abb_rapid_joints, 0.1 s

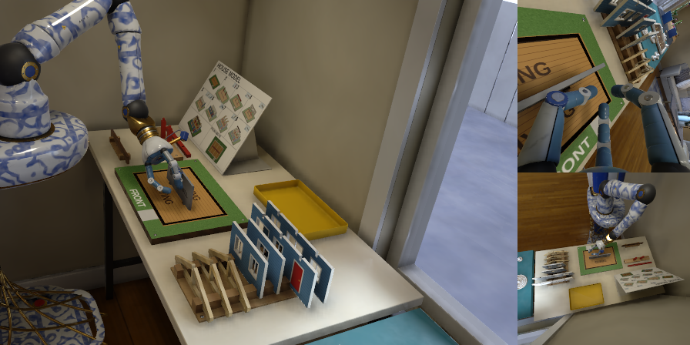R joints -31 58 -29 132 80 -32 77, 414 -190 72, 21 -80 -56, -82 -46 35, 25, tips 0 -20 146, 18 11 146, -18 11 146. Torso joints 577. Base. Camera -37 -1329 764, 47 75 -46, 87 -47 13
MoveAbsJ [-30.8,57.6,-28.7,132.2,79.5,-32.5,77.0], vmax, fine, tool0;
g_MoveTo 25.1;
Set_thumb [0.0,-19.6,146.2];
Set_index [18.1,10.7,146.5];
Set_middle [-18.1,10.7,146.5];
Set_torso [577.4];
Set_base [0.0,0.0,0.0];

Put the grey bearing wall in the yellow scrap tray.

MoveAbsJ [-19.7,48.6,-16.7,128.0,95.0,-36.1,69.5], vmax, fine, tool0;
g_MoveTo 26.3;
Set_thumb [0.0,-20.8,146.4];
Set_index [18.4,11.0,147.1];
Set_middle [-18.3,11.0,147.1];
Set_base [-0.2,-0.1,0.0];
